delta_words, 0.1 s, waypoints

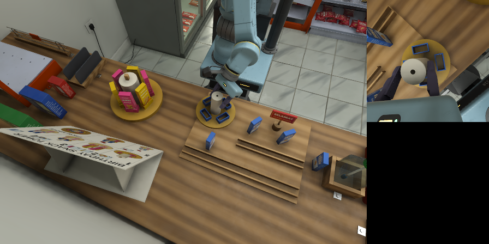R 69 654 472, -51 81 -29, -50 0 87, 53. Base. Camera 1604, -6 87 48, 100 7 0

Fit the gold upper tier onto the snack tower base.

R right 1 tipaway 0 close 51
